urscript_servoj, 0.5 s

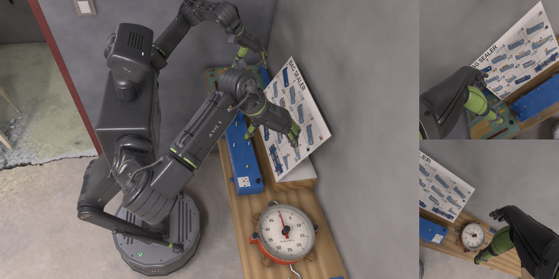R joints -23 134 66 94 110 -87 43, 432 -237 473, 0 0 -100, 100 0 0, 96, tips 15 -12 123, 21 106 124, 4 106 125, -13 107 122, -28 104 102. L joints 122 46 -80 108 89 -98 61, 445 174 382, 0 0 -100, -100 0 0, 89, tips 15 12 123, 19 -106 124, 4 -79 121, -13 -89 122, -27 -96 106. Torso joints 425. Base. Camera 233 -730 1095, 5 62 -79, 100 -5 3
servoj([-0.4036, 2.3315, 1.1512, 1.6371, 1.9198, -1.5234, 0.7438]) # right
rq_move(0) # right
set_thumb([0.015, -0.012, 0.123]) # right
set_index([0.021, 0.106, 0.124]) # right
set_middle([0.004, 0.106, 0.125]) # right
set_ring([-0.013, 0.107, 0.122]) # right
set_little([-0.028, 0.104, 0.102]) # right
servoj([2.1287, 0.8070, -1.3893, 1.8847, 1.5498, -1.7024, 1.0712]) # left
rq_move(18) # left
set_thumb([0.015, 0.012, 0.123]) # left
set_index([0.019, -0.106, 0.124]) # left
set_middle([0.004, -0.079, 0.121]) # left
set_ring([-0.013, -0.089, 0.122]) # left
set_little([-0.027, -0.096, 0.106]) # left
set_torso([0.425])
set_base([0.000, 0.000, 0.0000])

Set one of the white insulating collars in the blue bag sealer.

servoj([-0.4024, 2.3309, 1.1516, 1.6385, 1.9201, -1.5239, 0.7446]) # right
servoj([2.1295, 0.8076, -1.3887, 1.8860, 1.5506, -1.7028, 1.0723]) # left
rq_move(65) # left
set_index([0.015, -0.106, 0.124]) # left
set_middle([0.006, -0.044, 0.074]) # left
set_ring([-0.010, -0.040, 0.066]) # left
set_little([-0.022, -0.039, 0.062]) # left
